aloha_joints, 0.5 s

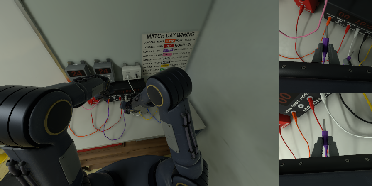R joints -47 46 -26 113 -46 -4 93, 497 23 103, 51 30 -81, -21 -87 -45, 13. L joints -55 34 -48 100 -11 38 38, 525 139 217, 40 13 -91, 30 -95 0, 13. Torso joints 572. Base. Camera 52 -12 726, 68 -11 -72, -16 -99 0
[-0.964, 0.597, -0.837, 1.753, -0.200, 0.670, 0.660, 0.12, -0.815, 0.798, -0.459, 1.974, -0.809, -0.068, 1.631, 0.12, 0.572, 0.000, 0.000, 0.000]

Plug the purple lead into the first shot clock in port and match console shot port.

[-0.708, 0.642, -0.617, 1.451, -0.123, 0.788, 0.301, 0.00, -0.300, 0.967, 0.199, 1.591, -1.022, 0.188, 1.412, 0.00, 0.573, 0.000, 0.000, 0.000]
